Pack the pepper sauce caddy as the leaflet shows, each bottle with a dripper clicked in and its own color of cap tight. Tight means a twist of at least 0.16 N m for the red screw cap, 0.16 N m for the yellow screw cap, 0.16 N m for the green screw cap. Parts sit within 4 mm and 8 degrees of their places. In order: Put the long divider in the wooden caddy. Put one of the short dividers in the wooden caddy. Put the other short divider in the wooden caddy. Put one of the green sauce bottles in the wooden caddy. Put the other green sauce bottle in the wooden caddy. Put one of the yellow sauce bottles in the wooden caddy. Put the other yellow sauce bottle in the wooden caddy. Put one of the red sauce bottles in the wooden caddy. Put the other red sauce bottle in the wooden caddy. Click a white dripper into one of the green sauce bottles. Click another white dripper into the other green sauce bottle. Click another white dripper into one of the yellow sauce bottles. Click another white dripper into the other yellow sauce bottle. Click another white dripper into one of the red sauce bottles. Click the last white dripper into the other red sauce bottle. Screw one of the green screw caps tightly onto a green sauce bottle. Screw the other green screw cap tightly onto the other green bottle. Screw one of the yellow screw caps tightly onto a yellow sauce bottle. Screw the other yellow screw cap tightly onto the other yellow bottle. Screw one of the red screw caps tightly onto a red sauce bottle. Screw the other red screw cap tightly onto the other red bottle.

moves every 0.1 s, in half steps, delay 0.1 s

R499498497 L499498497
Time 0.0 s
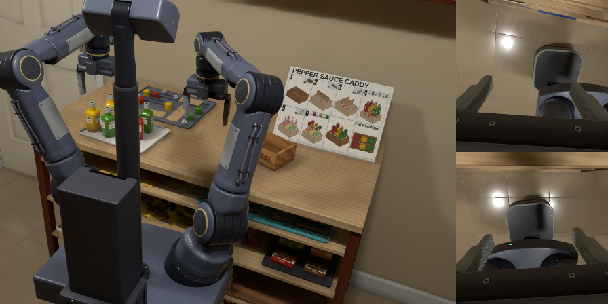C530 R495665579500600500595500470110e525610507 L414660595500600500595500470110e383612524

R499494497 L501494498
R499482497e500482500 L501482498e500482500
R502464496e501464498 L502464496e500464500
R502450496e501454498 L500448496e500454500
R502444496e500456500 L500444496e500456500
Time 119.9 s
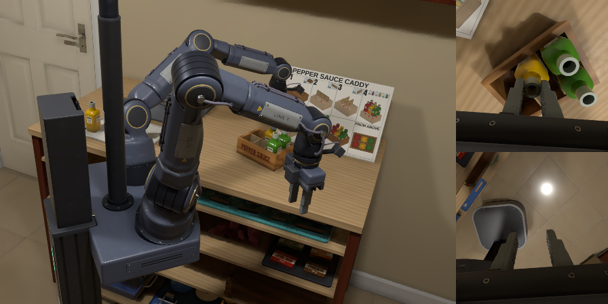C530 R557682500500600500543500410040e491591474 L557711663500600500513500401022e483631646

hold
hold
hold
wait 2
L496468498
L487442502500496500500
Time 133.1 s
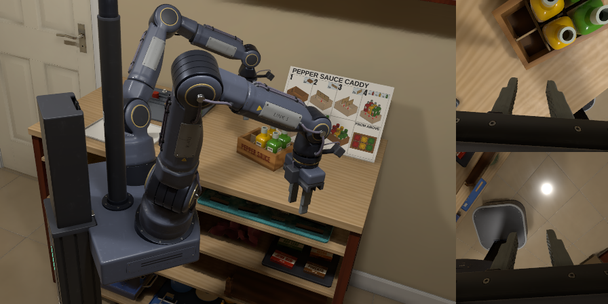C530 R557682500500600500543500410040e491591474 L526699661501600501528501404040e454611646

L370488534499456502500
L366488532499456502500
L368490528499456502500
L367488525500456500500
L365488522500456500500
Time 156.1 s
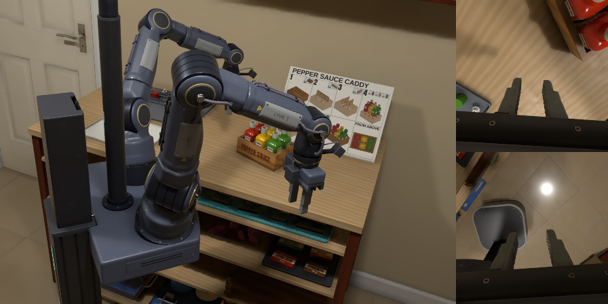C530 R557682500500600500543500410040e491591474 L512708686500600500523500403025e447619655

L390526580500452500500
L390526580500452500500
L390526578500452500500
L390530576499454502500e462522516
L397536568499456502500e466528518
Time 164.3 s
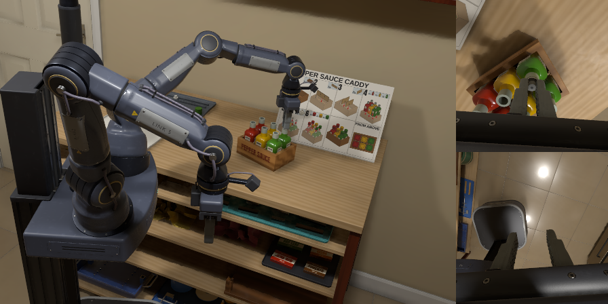C530 R502682468500600500499500400040e431591474 L568705654500600500517500401010e491632648

L498528499
L498526499
L498518499
L498510499
L498502499
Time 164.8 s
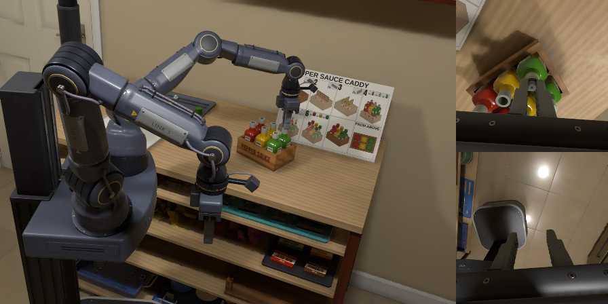C530 R502682468500600500499500400040e432591474 L568705654501600500517500401010e491632648

L498496499
hold
hold
hold
hold
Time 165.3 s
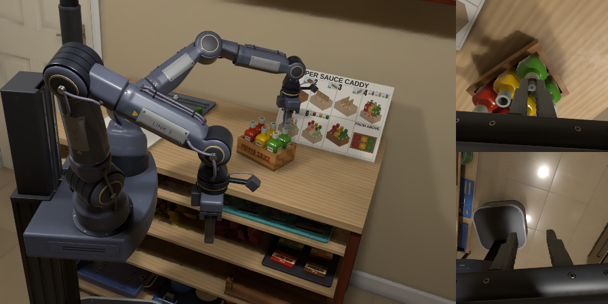C530 R502682468500600500499500400040e431591474 L568705654500600500517500401010e491632647

hold
hold
L496498498
L496500498500500500514
hold
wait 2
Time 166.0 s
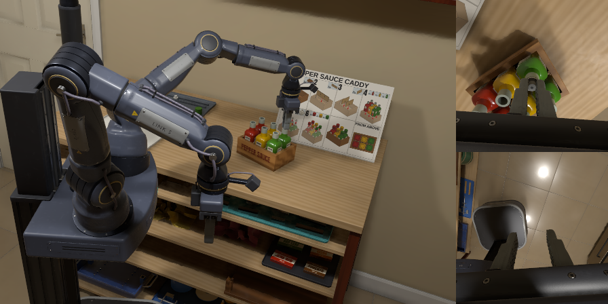C530 R502682468500600500499500400040e431591474 L568705654500600500517500401010e491632648

hold
hold
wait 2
L497470505
L493446519501498498500
L480454560503488495500
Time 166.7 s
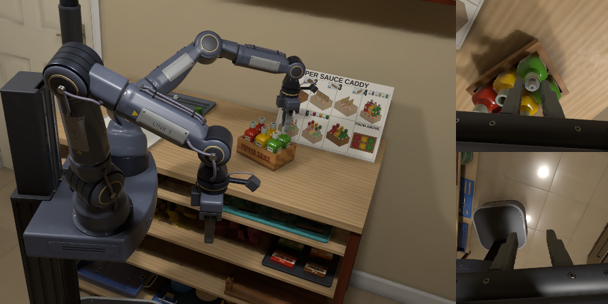C530 R502682468500600500499500400040e431591474 L568704654500600500517500401024e491631647

L465486601502476492500
L456508628502468492500e458506550
L454514632503468490500
L449516632503468490500
L446516625505470491500
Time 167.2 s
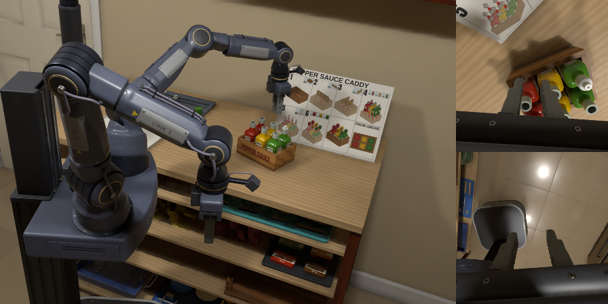C530 R502682468500600500499500400040e431591474 L560700679506600502536500407024e482630656

L438514623505470491500
L431514624506470492500
L426514617506470492500
L423516613505470494500
L416514610505472494500
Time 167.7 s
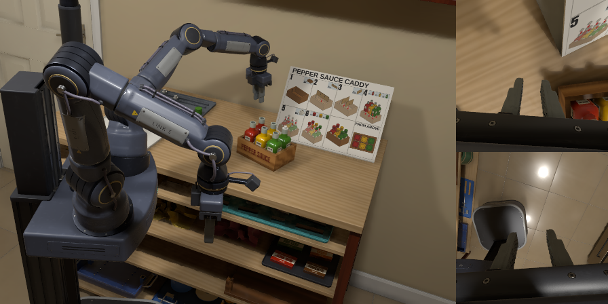C530 R502682468500600500499500400040e431591474 L544705711512599509560500420024e471631665

L410514609505472494500
L403514603508470493500
L402514598508470493500e451512529
L398512591507472495500e449514528
L393514589507472495500
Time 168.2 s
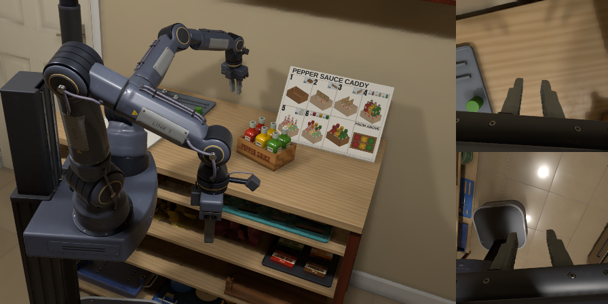C530 R502682468500600500499500400040e431591474 L521709739514597517579500438024e460634673

L389514584507472495500
L382514579509472496500
L381512573508472497500
L378510570508472497500
L376512564508474497500
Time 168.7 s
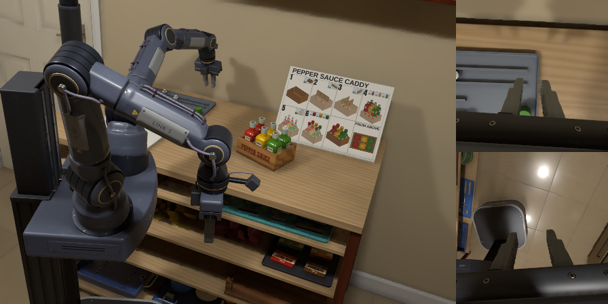C530 R502682468500600500499500400040e431590474 L492713760512596527592500460024e448638678

L371514561510472498500
L376516557508472497500
L385520553508474497500
L424536533505484498500
L466548514
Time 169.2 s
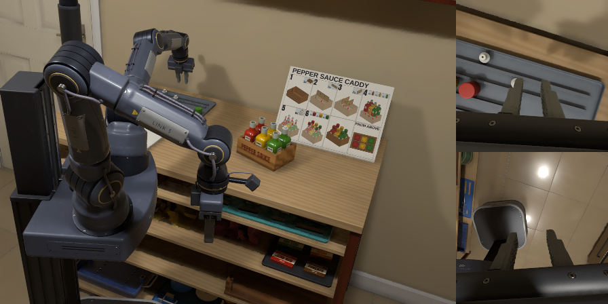C530 R502682468500600500499500400040e432590474 L461718776506593535599500483024e437644682

L493536501
hold
hold
hold
hold
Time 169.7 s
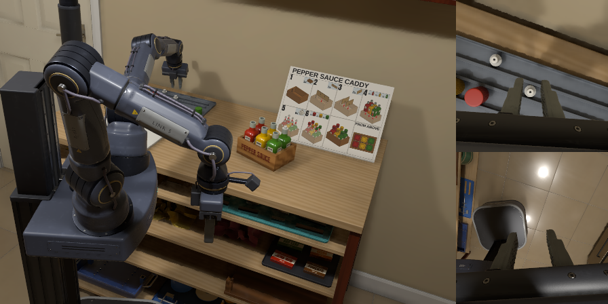C530 R502682468500600500499500400040e432590474 L456725778505593537599500486024e435648683

hold
L501496498
hold
hold
L499498497
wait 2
L496516487
L494536477e483492498
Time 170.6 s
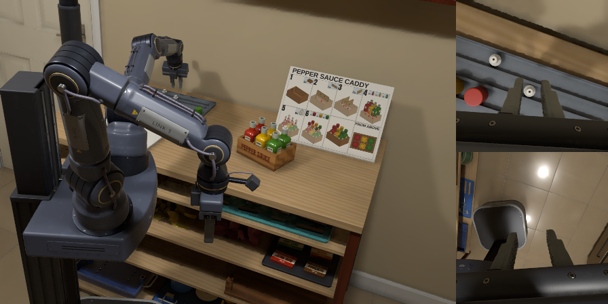C530 R502682468500600500499500400040e432590474 L457725778505593537599500486024e435648683

L495548479
L498546490
L499530497
hold
hold
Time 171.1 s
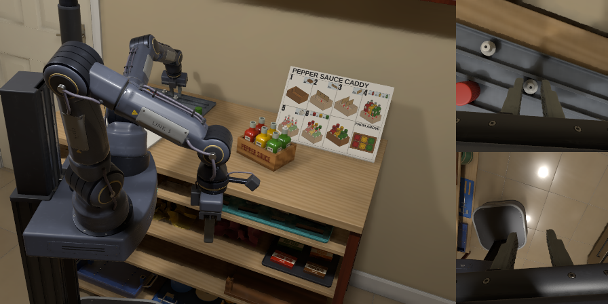C530 R502682469500600500499500400040e431591474 L456735775505593537599500486024e434649684

L499496497500500500476
hold
hold
hold
hold
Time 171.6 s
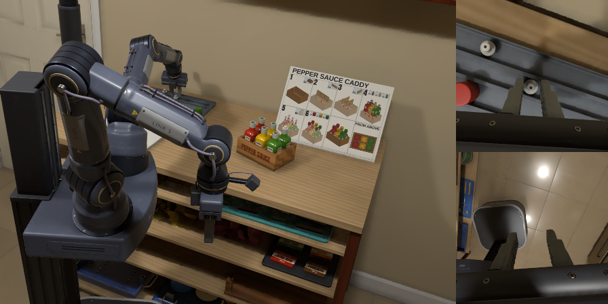C530 R502682468500600500499500400040e431591474 L456735775505593537599500486016e434650684

hold
hold
hold
L499468497
L505440491500502500500
L531428467500508500500
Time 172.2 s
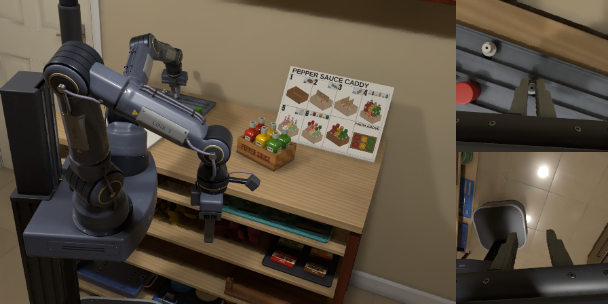C530 R502682469500600500499500400040e431591474 L456731775505593537599500486010e434648684

L562436438500518500500
L586452416500524500500
L592464406500526500500
L596470401498526499500
L591470403498526499500
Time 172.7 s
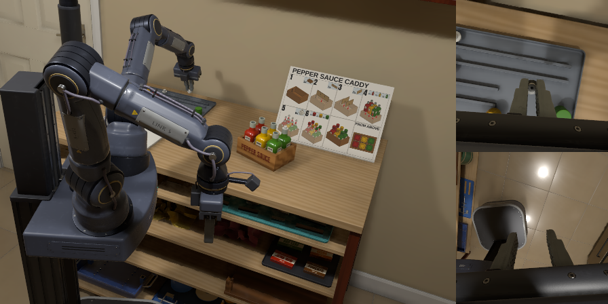C530 R502682468500600500499500400040e431591474 L475718757512593536595500469010e437628675

L592472401498526499500
L590472400500526500500
L588472400500526500500e516462465
L589470398500526500500e515466467
L587470394500526500500
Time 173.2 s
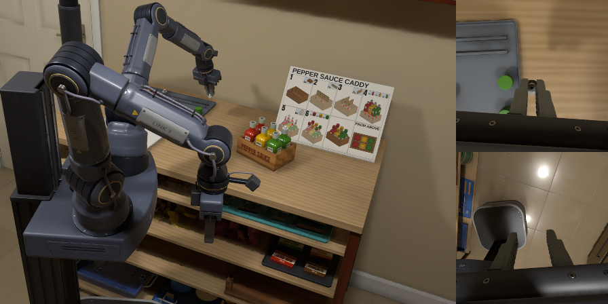C530 R502682468500600500499500400040e431591474 L499711732520593532585500447010e442615665

L584470395498526499500
L582470394498526499500
L581470393500526500500
L577470391500526500500
L577470387500528500500
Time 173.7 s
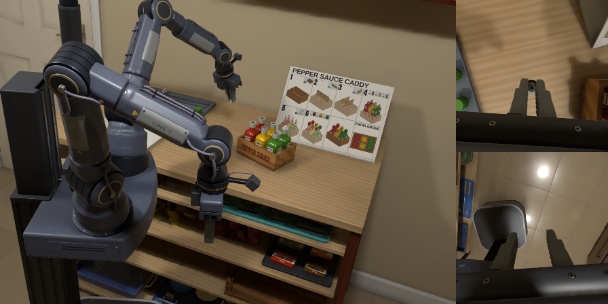C530 R502682468500600500499500400040e431591474 L521704704526593527571500429010e447608657

L576470389500528500500
L574470388500526500500e522496489
L573470387498526499500
L569470385498528499500
L569470385500528500500
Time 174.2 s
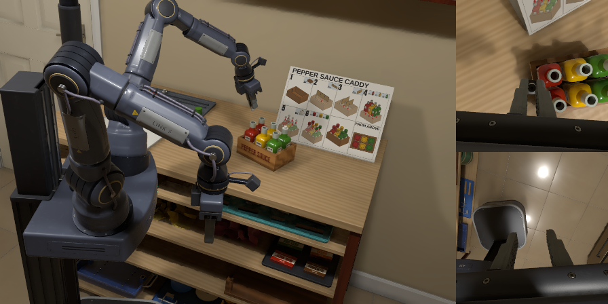C530 R502682468500600500499500400040e431590474 L541697675532593519552500414010e453606652

L567470384500528500500
L567470384498528499500
L561476392498526499500
L542498423500518500500
L523522456500510500500
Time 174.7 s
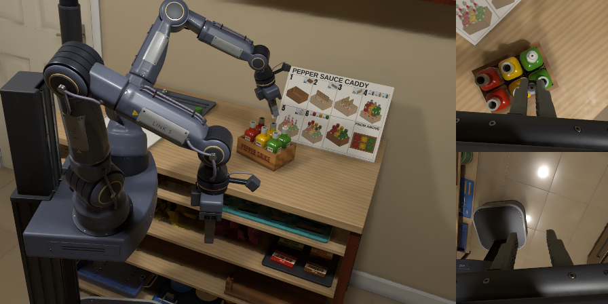C530 R502682468500600500499500400040e431590474 L558690647535593511530500405010e463607648

L508522484
hold
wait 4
L497500501
hold
hold
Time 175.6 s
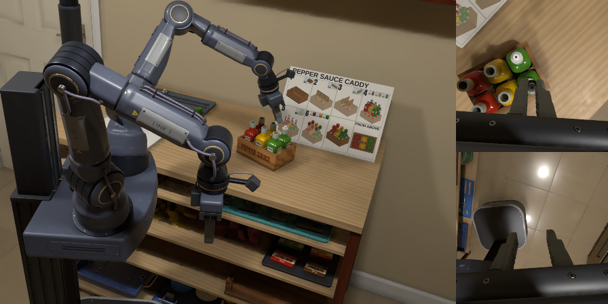C530 R502682468500600500499500400040e431590474 L560694644536593510527500404010e467609648

L497498501
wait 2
L496520500e505510507
L496540500e511516510
L497546501e513516509
L497536501e513512505
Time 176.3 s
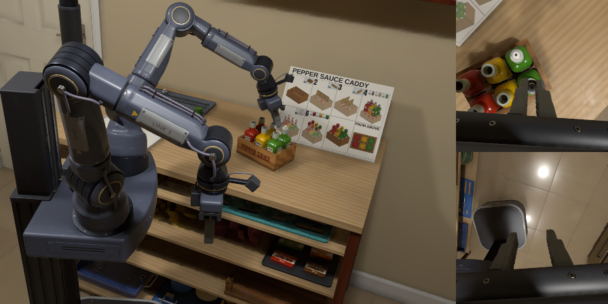C530 R502682468500600500499500400040e431591474 L559699644536593510527500404010e468611649

L497528501e512510504
L496524498
L497524501
L496526500
L496528500
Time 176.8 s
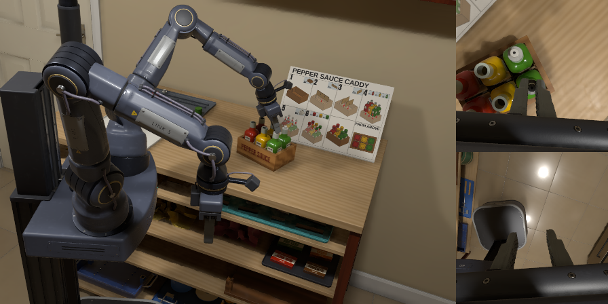C530 R502682468500600500499500400040e431591474 L559704644537592510528500404010e470612650

L497526501
L497518501
L497508501
L497502501
L497496501
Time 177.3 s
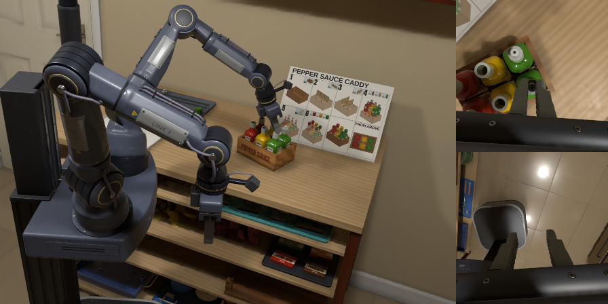C530 R502682468500600500499500400040e431591474 L559704644536593510528500404010e470612649

L496494498
L496494498
hold
hold
hold
L498500499
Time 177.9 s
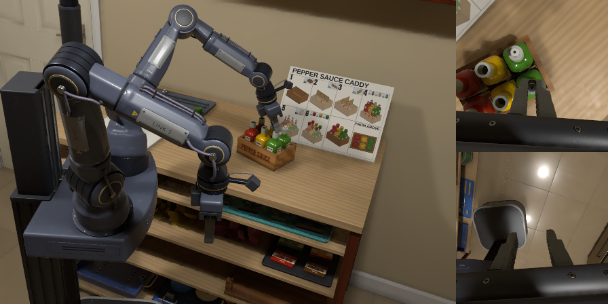C530 R502682468500600500499500400040e431591474 L559704644536593510527500404010e470612649

L498502499501500498514
hold
hold
hold
hold
